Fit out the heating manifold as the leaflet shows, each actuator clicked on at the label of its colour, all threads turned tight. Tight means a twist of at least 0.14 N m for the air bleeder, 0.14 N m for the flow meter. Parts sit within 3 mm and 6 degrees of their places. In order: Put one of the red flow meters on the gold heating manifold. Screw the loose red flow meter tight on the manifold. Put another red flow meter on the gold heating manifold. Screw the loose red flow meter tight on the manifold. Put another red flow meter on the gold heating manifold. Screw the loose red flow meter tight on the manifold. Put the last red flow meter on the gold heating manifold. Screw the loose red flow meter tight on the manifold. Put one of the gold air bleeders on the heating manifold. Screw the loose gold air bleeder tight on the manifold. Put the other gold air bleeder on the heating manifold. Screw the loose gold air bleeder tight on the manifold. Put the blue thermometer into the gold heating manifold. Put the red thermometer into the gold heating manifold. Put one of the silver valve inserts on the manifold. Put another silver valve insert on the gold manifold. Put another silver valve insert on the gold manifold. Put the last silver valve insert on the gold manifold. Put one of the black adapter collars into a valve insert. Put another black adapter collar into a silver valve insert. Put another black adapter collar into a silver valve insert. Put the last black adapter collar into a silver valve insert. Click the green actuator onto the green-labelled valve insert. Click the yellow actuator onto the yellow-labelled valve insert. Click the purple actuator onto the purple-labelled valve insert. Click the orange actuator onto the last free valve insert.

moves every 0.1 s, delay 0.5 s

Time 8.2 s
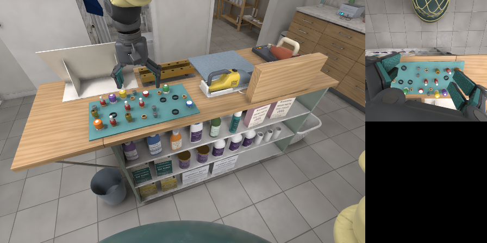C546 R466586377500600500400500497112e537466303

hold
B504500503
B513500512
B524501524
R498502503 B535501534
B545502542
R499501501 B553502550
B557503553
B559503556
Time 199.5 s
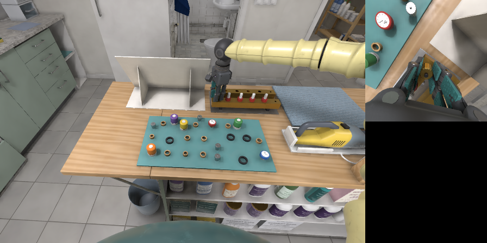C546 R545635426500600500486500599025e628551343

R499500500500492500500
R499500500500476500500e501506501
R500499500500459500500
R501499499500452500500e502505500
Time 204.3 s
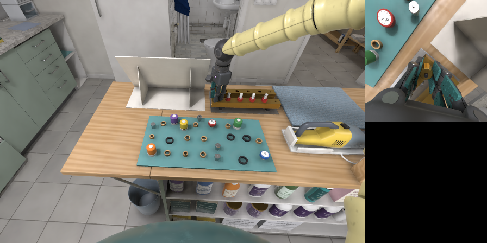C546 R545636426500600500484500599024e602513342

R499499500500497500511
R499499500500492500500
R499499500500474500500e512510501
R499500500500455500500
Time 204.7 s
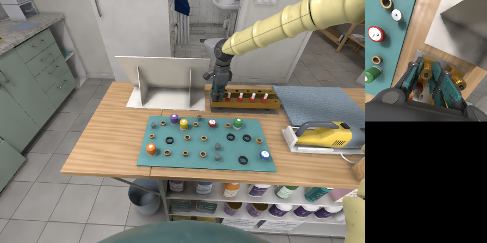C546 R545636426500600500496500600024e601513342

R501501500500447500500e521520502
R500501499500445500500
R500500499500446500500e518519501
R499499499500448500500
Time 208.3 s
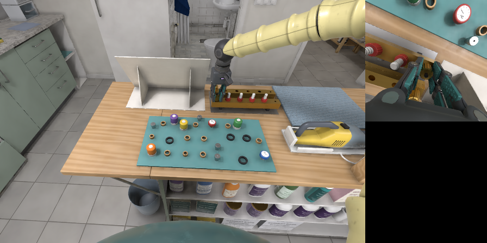C546 R545636426499600500401499515024e608519342

R499499500499543500500e478486499
R499499500500536499500
R499499500500524499500
R499499500500511500500
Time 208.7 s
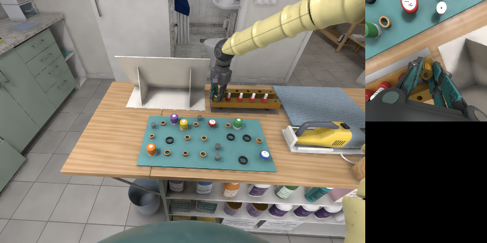C546 R545636426500600500444499583024e598510342

hold
hold
R499499500500501500500
R499499500500501500510
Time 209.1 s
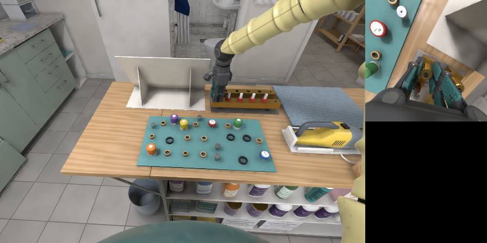C546 R545636426500600500493500600025e589505341

hold
R499499500
hold
hold
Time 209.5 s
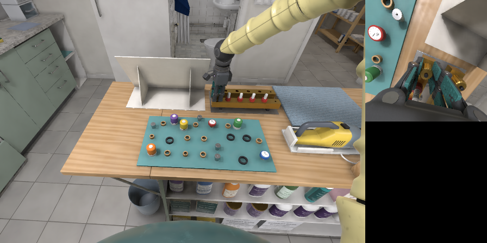C546 R545636426500600500495500600025e588505341

hold
R500488500e505496496
R500475499500499500500e507490491
R500466497500494500500e509486487
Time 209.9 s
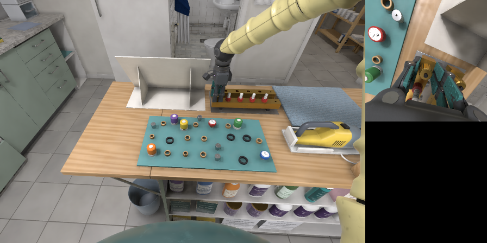C546 R545636426500600500496500600035e588505341

R502464493500488500517e513486485
R507469485500481500500e522486481
R513478474500475500500e531488478
R520490460499473500500e538489473
R524499449499473500500e543491469
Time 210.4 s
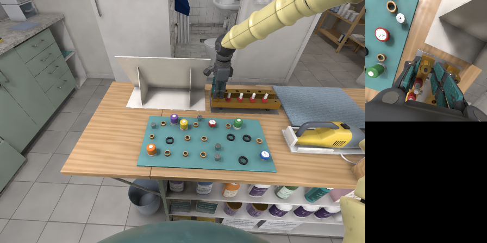C546 R545627426500600500492500600035e591501338

R526507443499473500500e546495467
R527512442499473500500e546499468
R527515442499473500500e545503468
R527516443499473500500e543506468
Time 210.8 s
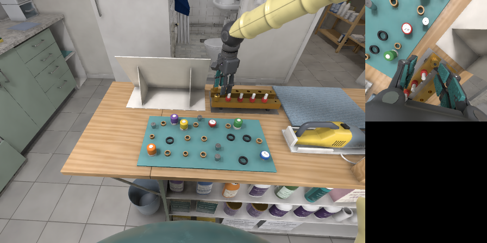C546 R551617415500600500458500591052e604495327

R526516445499473500500e541508468
R524515448499473499500e540511469
R522514453499473499500
R520514458499474500500
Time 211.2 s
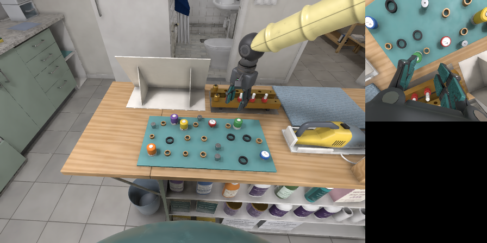C546 R562621389500600501425499566052e624494312

R517512463499479500500e528513475
R515510468500485499500e523511478
R512509474500492499500e517507482
R509508479
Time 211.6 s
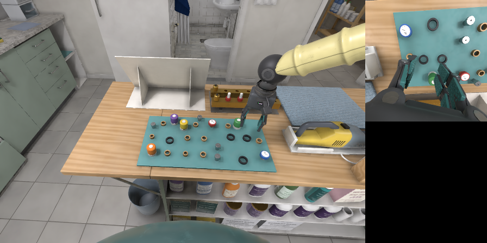C546 R573628367500600501405500530052e641498298

R507506485
R504505489499500500500
R502503495
hold
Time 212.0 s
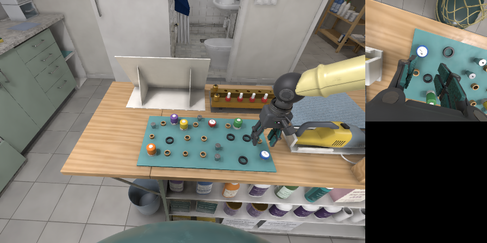C546 R580633352500600501400499506052e652503288

hold
R499499500
hold
hold
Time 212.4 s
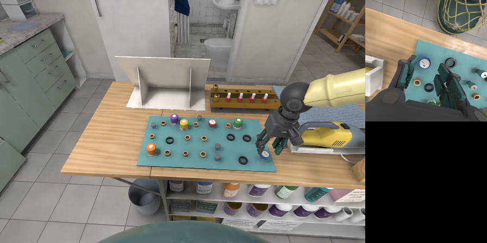C546 R582635348499600500400499506052e654504284

R501505500
R502511500e501505506
R501514500e500506508
R501515500e499506509
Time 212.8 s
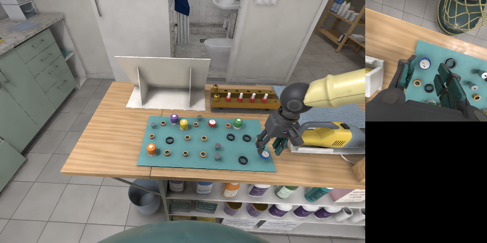C546 R582635348500600500400500506052e654504285

R500513499e499505509
R500511499e499504508
R500509499e498503506
R500506500500500500460e499502504
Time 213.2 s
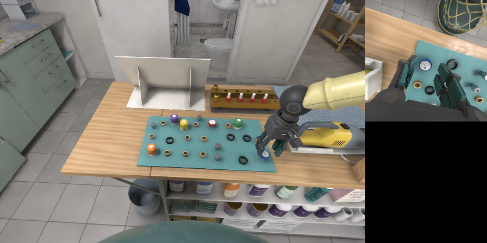C546 R583639348500600500400500506052e654506287

R499503500500500500460e500502502
R499500500500500500460
R500500500500500500467
R500500500
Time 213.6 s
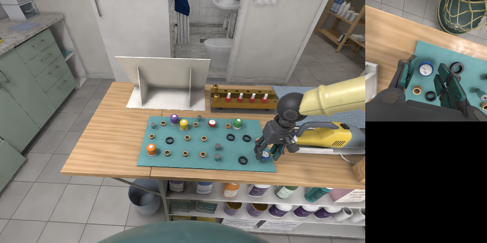C546 R583644347500600500400500506052e653508290

hold
hold
R499489500
R498477501e502491486
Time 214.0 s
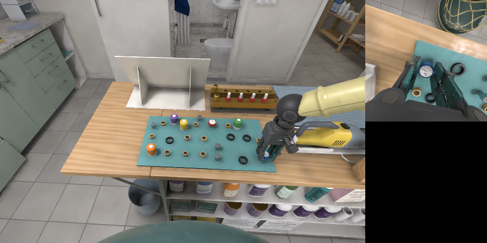C546 R583645348500600500400500506033e653508291

R495470504e500490487
R493470511e497490492
R499471528e495493499
R507474543e495498506
R516478552500500500500e497504511
R522484555e498507514
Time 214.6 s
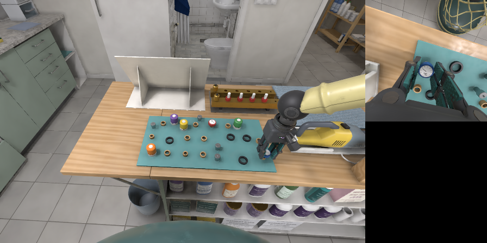C546 R583639348499600500400499506033e654505286

R525487556e496508517
R525489557e493508520
R525490558e491509524
R525491557e490509525
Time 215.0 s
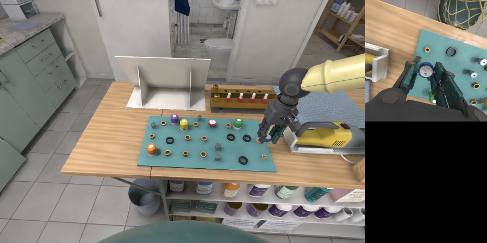C546 R584626362500600499400500506033e652504288

R525490557e488510527
R525490557e487511528
R523492554e486511529
R522493550e485512528
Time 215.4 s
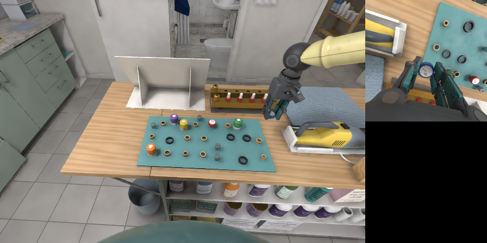C546 R595620387499600499400499506033e649508297

R520495546e485513527
R518497542501499499500e485514526
R516500536e486514524
R513503531e487514521
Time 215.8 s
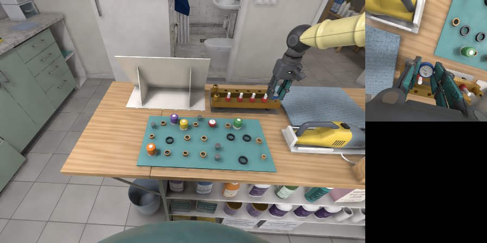C546 R606616412499600499400499506033e644513310

R510507524e490513517
R507509518
R504510511
R502510505501500499500
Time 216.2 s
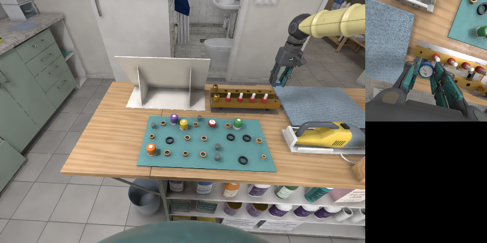C546 R615614432499600499400499505033e637520322

hold
hold
R499499500
hold
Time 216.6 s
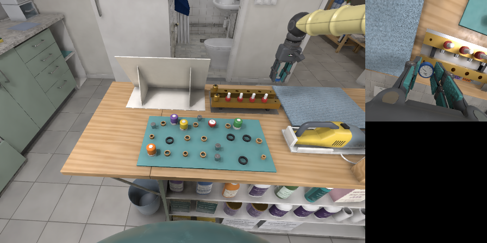C546 R619618442499600499400499505033e634525328

R499502500
R499510499
R499519499
R500524500
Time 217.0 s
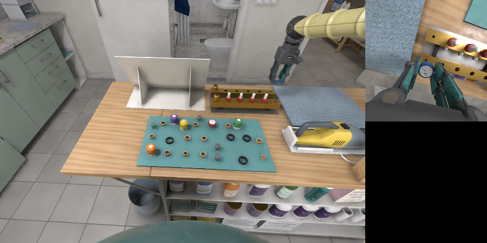C546 R620620443500600500400500505033e633525329

R500524500e502512504
R499516500
R499507500
R499504499
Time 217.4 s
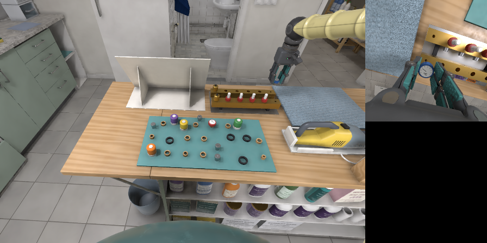C546 R620623443500600500400500505033e633527330

R499504499
R500504499
R500504500
R499502500
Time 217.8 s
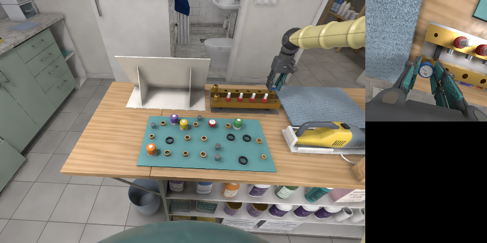C546 R620632443500600500400500505033e633531331

hold
hold
hold
hold
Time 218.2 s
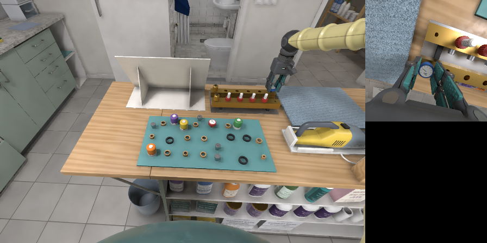C546 R620634443500600500400500505033e634531332

hold
R499503499
R499506499
R500506500
